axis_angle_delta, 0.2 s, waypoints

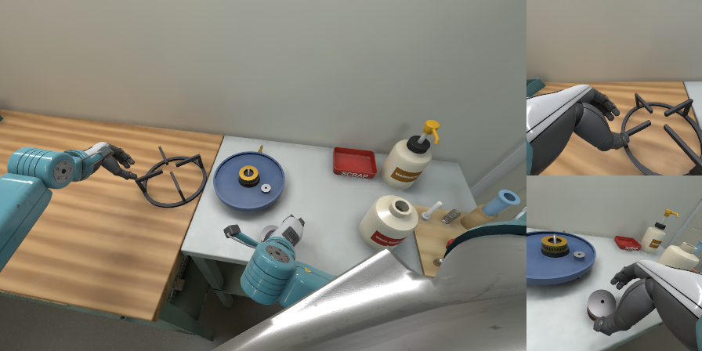R 311 -177 52, 38 8 -92, 20 -98 0, 71, tips 15 4 124, 24 90 125, 7 90 125. L 634 87 113, 2 -42 -91, -100 -4 0, 37, tips 15 -21 124, 21 -72 125, 4 -73 125. Base. Head -28 52. Camera 107 -35 608, 54 -29 -79, -47 -88 0

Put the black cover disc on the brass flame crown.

right position: 1.0 0.2 -2.4; rotation: 0.60 -0.79 0.09 0.1; gripper: 3.7; thumb: 0.0 1.7 0.0; index: 0.0 -1.8 0.0; middle: 0.0 -1.8 0.0
left position: 0.0 -0.1 0.0; rotation: -0.62 -0.06 0.78 0.4; gripper: 3.6; thumb: 0.0 0.1 0.0; index: 0.0 0.0 0.0; middle: -0.1 0.1 0.0
base: 0.1 0.0 0.0
head: 0.3 -0.1
